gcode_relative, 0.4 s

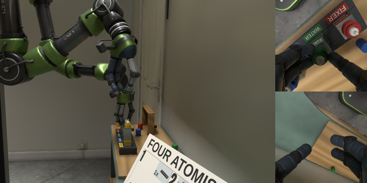R 421 -340 1139, 0 0 -100, -57 82 0, 28, tips 0 -23 145, 12 22 146, -12 22 147. L 471 23 928, 0 0 -100, 71 71 1, 19, tips 0 19 145, 12 -17 147, -12 -18 146. Base. Camera 346 -1087 1251, 16 97 -16, 99 -15 3

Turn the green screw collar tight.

T1 G91 G1 X0.0 Y0.0 Z0.0 A0.0 B0.0 C0.0 S28.2
T2 G91 G1 X-0.2 Y-0.2 Z-0.8 A0.0 B0.3 C-13.1 S2.1
T2 M100 (thumb) 0.0 -6.2 -1.9
T2 M100 (index) 0.0 4.5 -1.7
T2 M100 (middle) 0.0 4.9 -1.5
